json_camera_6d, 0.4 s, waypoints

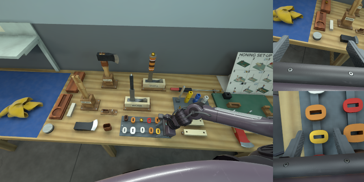R 129 237 746, -46 53 71, 5 -78 62, 54. L -575 272 365, 4 -46 89, 99 -7 -8, 110. Base. Head -13 52. Camera 760, 0 -62 -79
{"right": {"position": [0.129, 0.237, 0.746], "rotation": [-0.886, -0.322, -0.334, 0.052, -0.784, 0.619], "gripper": 0.054}, "left": {"position": [-0.575, 0.272, 0.365], "rotation": [-0.096, -0.887, -0.451, 0.995, -0.069, -0.077], "gripper": 0.110}, "base": [0.000, 0.000, 0.000], "head": [-0.226, 0.906]}

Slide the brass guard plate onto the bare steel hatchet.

{"right": {"position": [0.129, 0.237, 0.746], "rotation": [-0.886, -0.320, -0.334, 0.052, -0.787, 0.615], "gripper": 0.030}, "left": {"position": [-0.574, 0.272, 0.365], "rotation": [-0.096, -0.887, -0.452, 0.995, -0.068, -0.076], "gripper": 0.110}, "base": [0.000, 0.000, 0.000], "head": [-0.226, 0.906]}
